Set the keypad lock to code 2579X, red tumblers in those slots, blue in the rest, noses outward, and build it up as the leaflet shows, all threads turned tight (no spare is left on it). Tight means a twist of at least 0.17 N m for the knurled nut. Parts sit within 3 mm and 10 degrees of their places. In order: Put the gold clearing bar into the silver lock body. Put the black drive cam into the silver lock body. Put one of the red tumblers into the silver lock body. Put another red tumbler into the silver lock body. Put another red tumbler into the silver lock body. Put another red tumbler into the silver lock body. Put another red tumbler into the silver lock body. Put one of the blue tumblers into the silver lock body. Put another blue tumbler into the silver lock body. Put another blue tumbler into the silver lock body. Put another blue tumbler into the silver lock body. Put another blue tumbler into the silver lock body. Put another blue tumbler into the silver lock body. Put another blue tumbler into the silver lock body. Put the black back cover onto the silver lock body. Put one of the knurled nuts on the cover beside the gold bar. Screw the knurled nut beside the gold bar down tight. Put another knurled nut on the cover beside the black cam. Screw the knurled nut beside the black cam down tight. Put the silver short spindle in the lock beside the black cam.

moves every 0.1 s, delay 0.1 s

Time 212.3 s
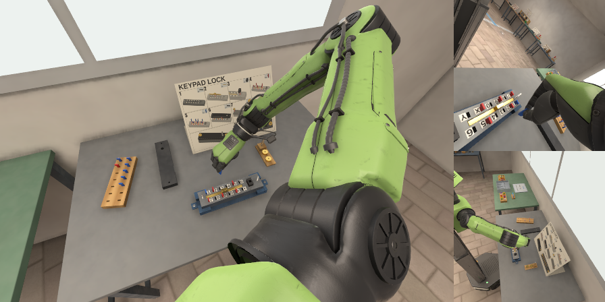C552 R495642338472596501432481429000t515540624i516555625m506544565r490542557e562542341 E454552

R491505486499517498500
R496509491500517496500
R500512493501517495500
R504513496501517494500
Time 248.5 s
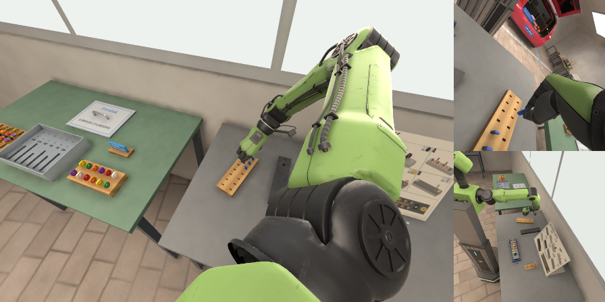C552 R518653358470595512440492420000t515540624i516555625m507544565r490542558e566550341 E454552

hold
hold
B498500497
B491500488
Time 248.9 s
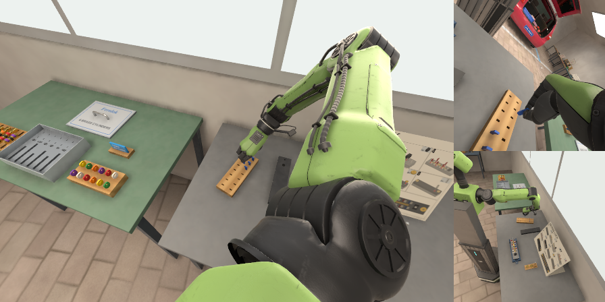C552 R518653358470595512440492420000t515540624i516555625m507544565r490542558e566550340 E454552

R500499499 B479500473
R503499498 B468501458
B458502445
B450503435
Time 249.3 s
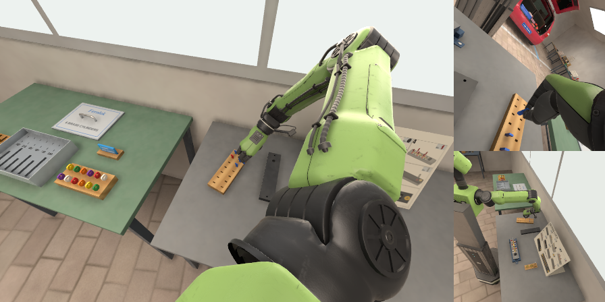C552 R519654358471595512440491420000t515540624i516555625m507544565r490542558e567549339 E454552

R502498498 B445504429
B442504426
B442504426
B444504429
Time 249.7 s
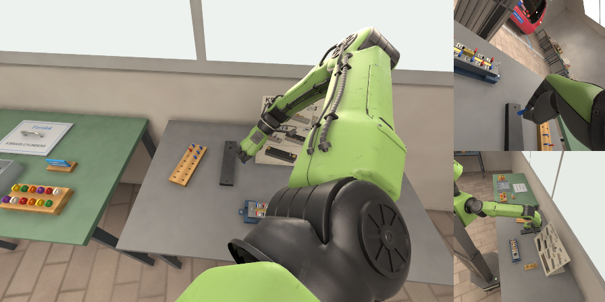C552 R518654358470595512440491420000t515540624i516555625m507544565r490542558e571550336 E454552

B449503434
B455503444
B464502454
B475501468
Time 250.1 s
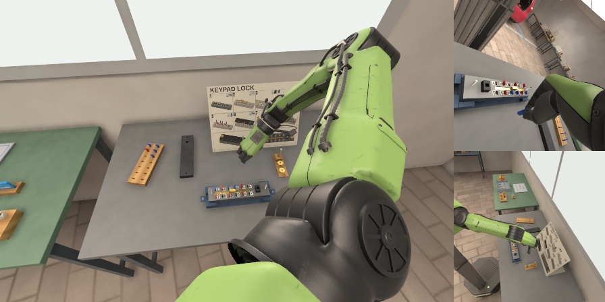C552 R518653358470595512440491420000t515540624i516555625m507544565r490542558e565550341 E454552

R497500501 B487501484
R495501502
hold
hold
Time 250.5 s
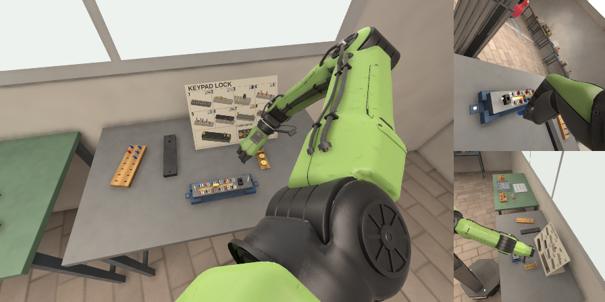C552 R518653359470595512440491420000t515540624i516555625m507544565r490542558e565550341 E454552

hold
R502499498
hold
hold
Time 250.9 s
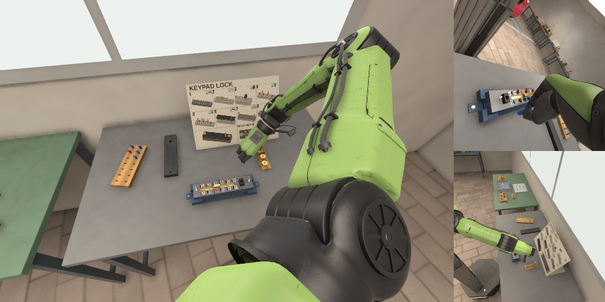C552 R518653358470595512440492420000t515540624i516555625m507544565r490542558e565550341 E454552

hold
hold
hold
R496498505503502501500
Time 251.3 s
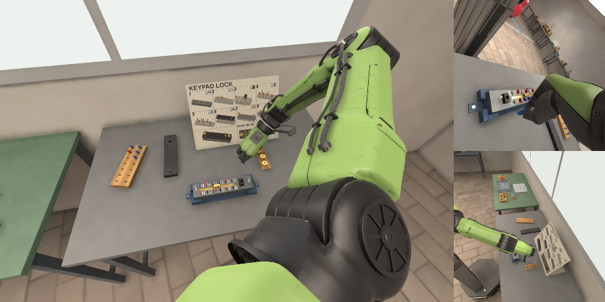C552 R518653358471595512440492420000t515540624i516555625m507544565r490542558e566550340 E454552

R491497511506505501500
R486495516508509502500
R483494519510512503500
R483494517509514504500
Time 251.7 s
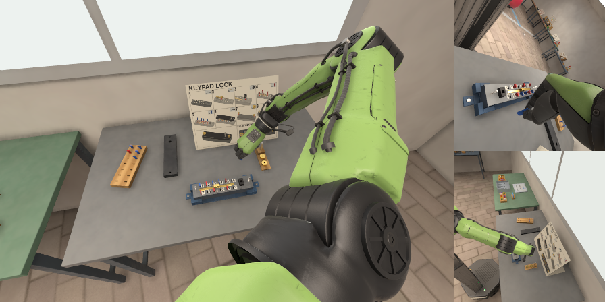C552 R515652363470593521435496424000t515540624i516555625m507544565r490542558e567549340 E454552

R485495512508515504500
R487499506505516504500
R489503500502517504500
R492507492499517503500
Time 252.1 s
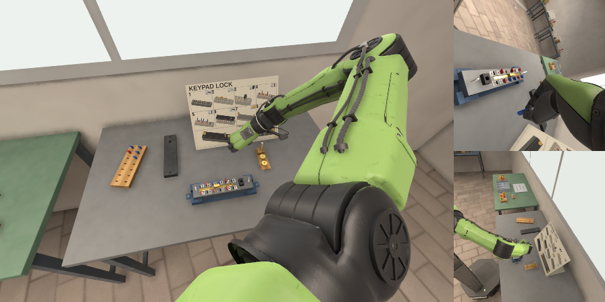C552 R508650369472588537420500440000t515540624i516555625m507544565r490542558e573552336 E454552

R494509485497516503500
R497512478495516503500
R498514473493515503500
R500515469490514503500
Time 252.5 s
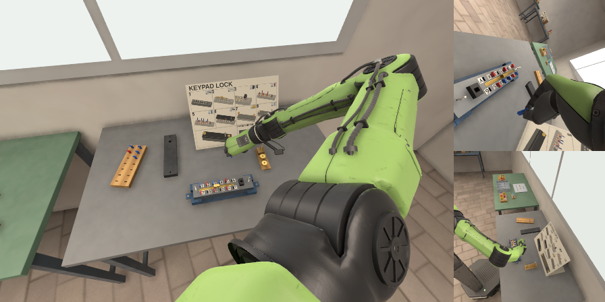C552 R506654363478589540408494461000t515540624i516555625m507544565r490542558e581558331 E454552

R501515467489513502500
R501512471491510501500
R501508478493507501500
R501504489496504501500
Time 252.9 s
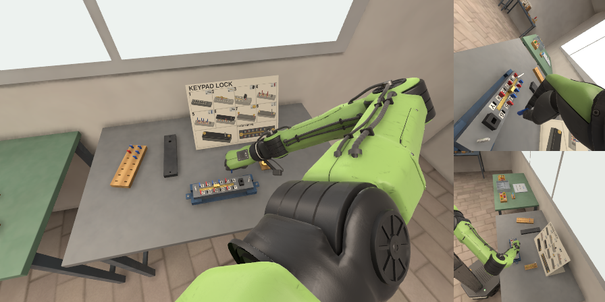C552 R506660351481593532403488479000t515540624i516555625m507544565r490542558e586566325 E454552

hold
R500500500
hold
hold
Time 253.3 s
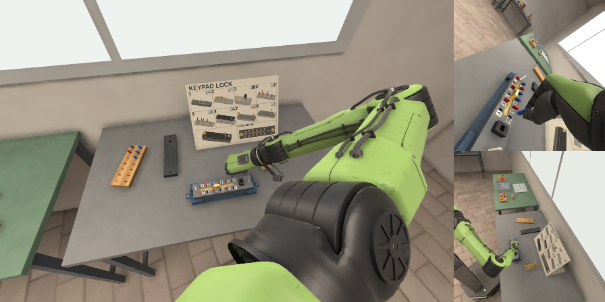C552 R507661347482594528402486484000t515540624i516555625m507544565r490542558e588567324 E454552

R500500499500500499500
hold
R500500499501499499500
hold
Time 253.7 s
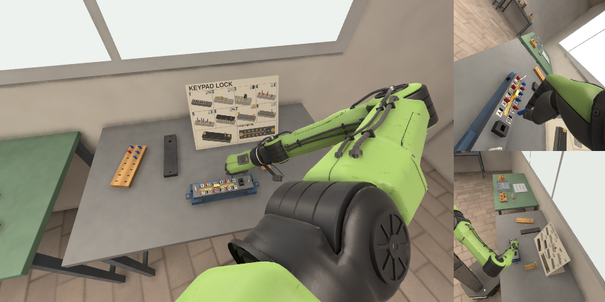C552 R507661347483594528402487484000t515540624i516555625m507544565r490542558e587567324 E454552

R500500500500500500500
hold
hold
R500504500e500505500
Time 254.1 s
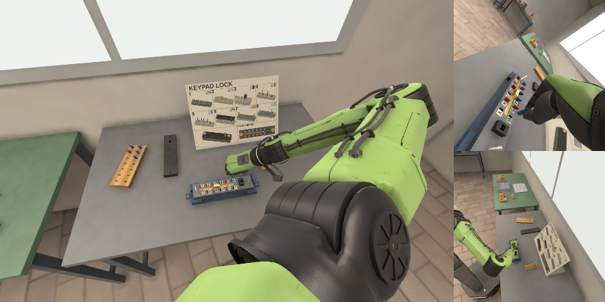C552 R507661347483594529402487484000t515540624i516555625m507544565r490542558e587567324 E454552

R500512500e500512500
R499517500e500517500
R499515500e500515500
R499507500e500508500
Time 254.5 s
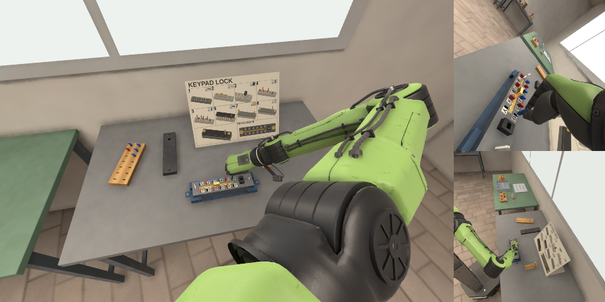C552 R507661347483594529402487484000t515540624i516555625m507544565r490542558e588566324 E454552

hold
hold
hold
hold
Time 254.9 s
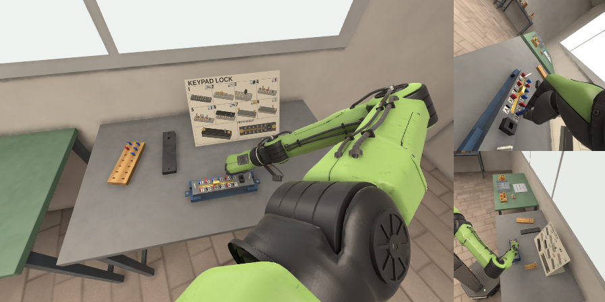C552 R507661347483594529402487484000t515540624i516555625m507544565r490542558e587567325 E454552

R501501500500501501500
R501502500
hold
hold
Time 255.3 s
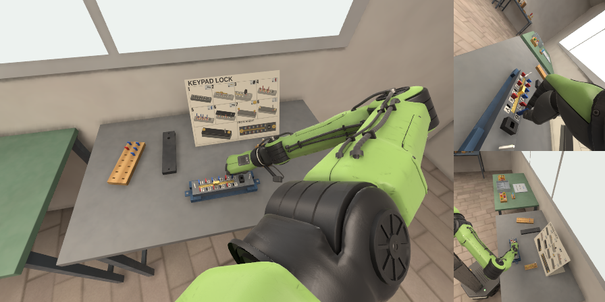C552 R507662347482594529402486485000t515540624i516555625m507544565r490542558e588568323 E454552

R499500500
hold
hold
R499500500500500501500
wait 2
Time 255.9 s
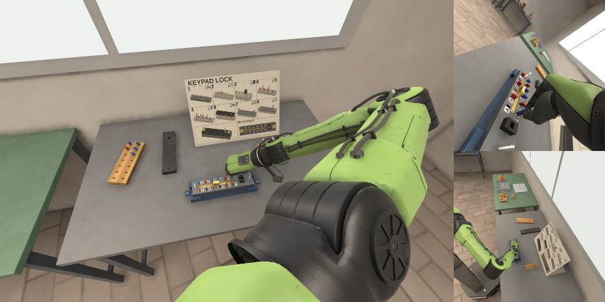C552 R507662347481594529402485485000t515540624i516555625m507544565r490542558e588568323 E454552

hold
R500501500
R500503499
R500504499
hold
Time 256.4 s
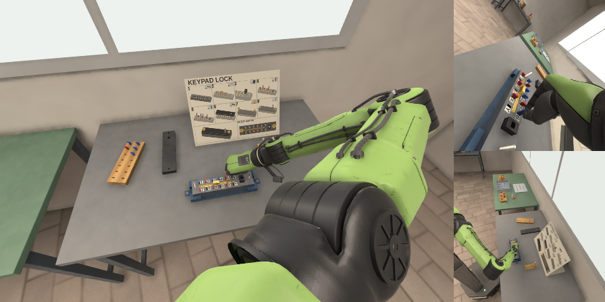C552 R507662347481594529402485485000t515540624i516555625m507544565r490542558e589568323 E454552

hold
hold
R500500500
R500504500e500505500
R500510500e500510500
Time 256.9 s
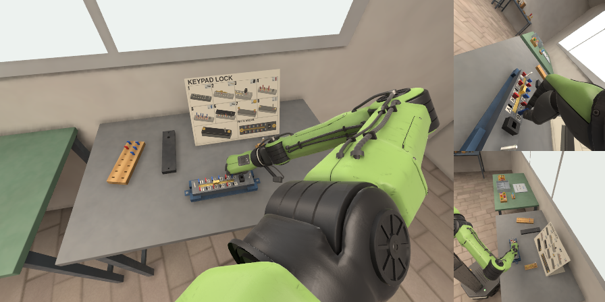C552 R507662347481594529402485485000t515540624i516555625m507544565r490542558e589568323 E454552

R499511500e500512500
R499506500
hold
hold
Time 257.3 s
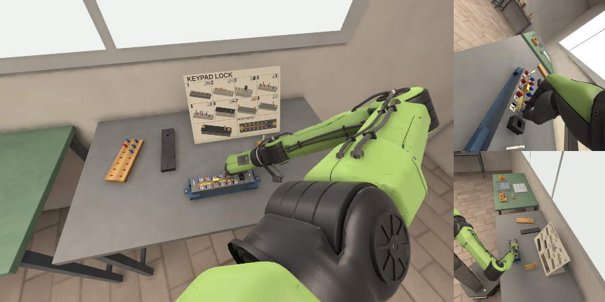C552 R506661347481594529402485485000t514541624i516555625m507544565r490542558e588568323 E454552

hold
hold
hold
hold
hold
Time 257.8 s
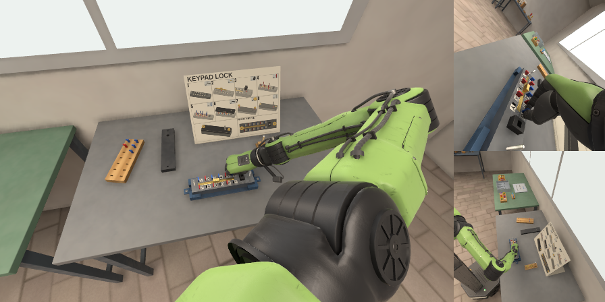C552 R507662347481594529402485485000t514541624i516555625m507544565r490542558e588568323 E454552

Rt501503499i500497499
Rt501500500i500499500
Rt500498500i500501500
Rt500497500i500502500
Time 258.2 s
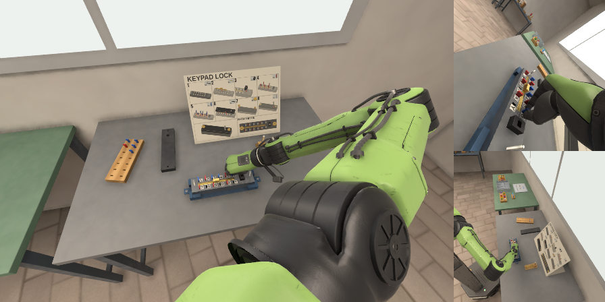C552 R507662347481594529402485485000t514541624i516557626m507544565r490542558e588568323 E454552

Rt500495500i500504499
hold
Rt500495501i499502500
hold
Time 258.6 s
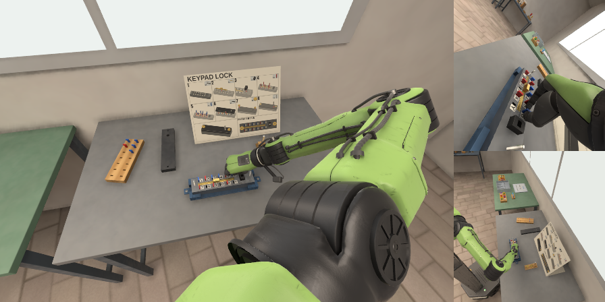C552 R507662347481594529402485485000t514538623i516560625m507544565r490542558e589568323 E454552

Rt501495501
Ri500499500
Rt501495501
Rt501495502
Rt501495502
R501499501
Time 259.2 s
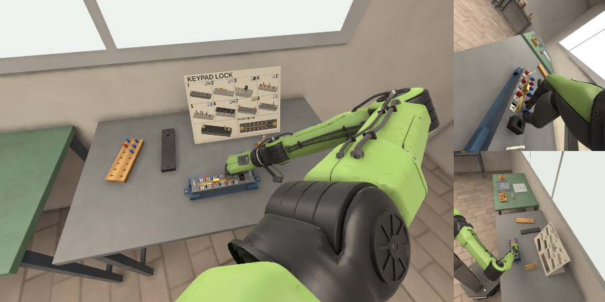C552 R507662347481594529402485485000t514537623i516560626m507544565r490542558e589568323 E454552

R501494501t502494501e501493499
R501485501e501486499
R500477499t500499500m500500502r500499502e500478501
R500471499t500502500r500499505e498473503
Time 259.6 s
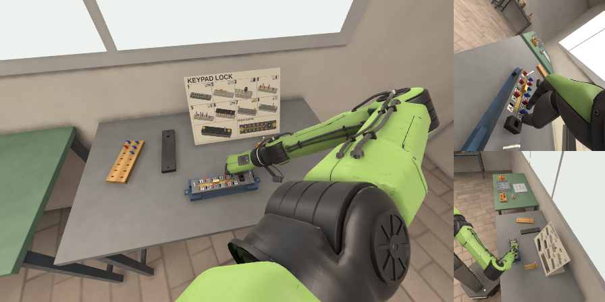C552 R507662347481594529402485485005t515532625i516560626m507544565r490542558e588568323 E454552

R500471499m500498504r500499505e498474503
R501472500m500498504r500499505e498475502
R502474499m500498504e500477501
R503474499m499500502r500500502e500478500
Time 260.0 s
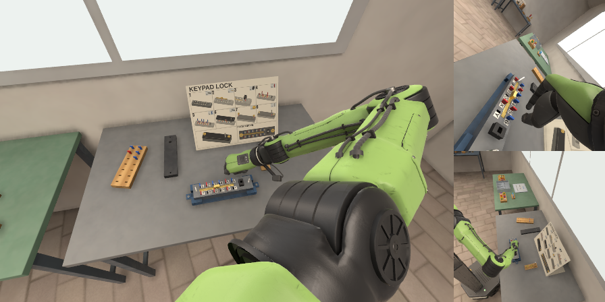C552 R506661347481594528402485484003t515533625i516560626m507542569r490540564e588567324 E454552

R502474498m499500502e500478500
R502477499m500501502e502480498
R502484499e503485496
hold
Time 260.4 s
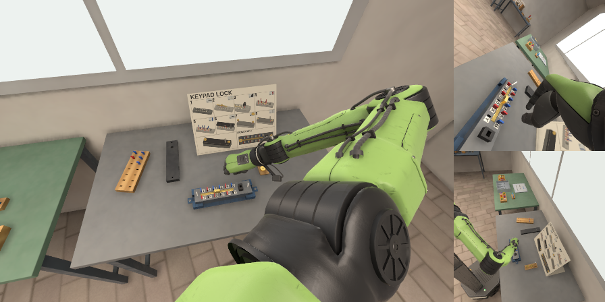C552 R506661347481594528402485484002t515534625i516560626m506542572r490540566e588567324 E454552

Rm500501501
hold
hold
R499499500
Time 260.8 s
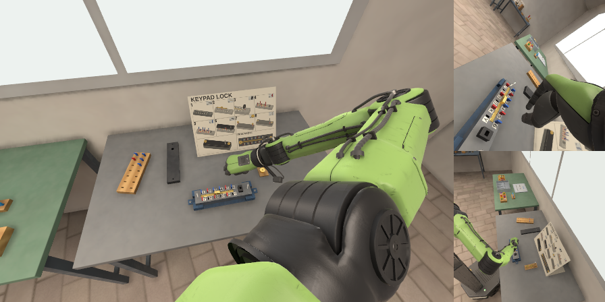C552 R507662347481594529402485485003t515534625i516560625m507543574r490540566e588569323 E454552

B500500501
B500500506
B500500516
B500500528
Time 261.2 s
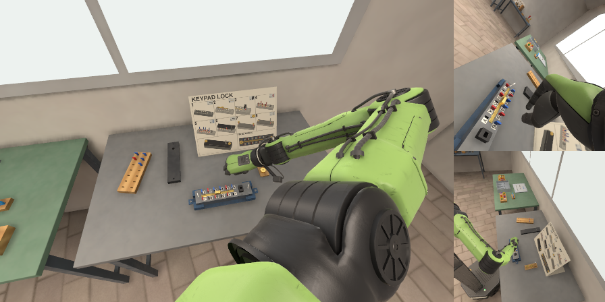C552 R507662347481594529402485485003t515534625i516560625m507543574r490540566e589568323 E454552

B500500538
R498499500 B500500547
B500500556
B500500564
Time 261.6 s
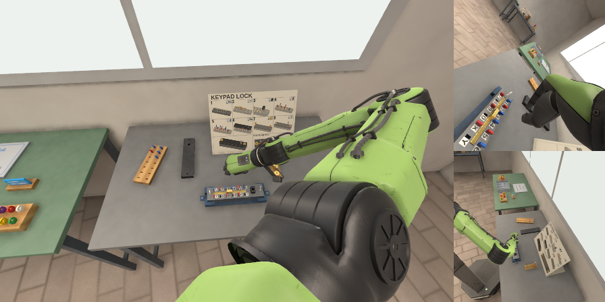C552 R506661347481594529402485485003t515534625i516559625m507543574r490540566e590568321 E454552

B500500570
B499500575
B499500579
R500499499501500500500 B499500582
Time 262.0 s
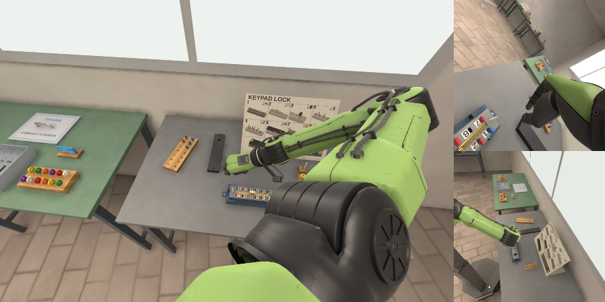C552 R506661347481594529402485485003t515534625i516559625m507543574r490540566e591568321 E454552

B499500583
B499500582
B499500580
B499500576
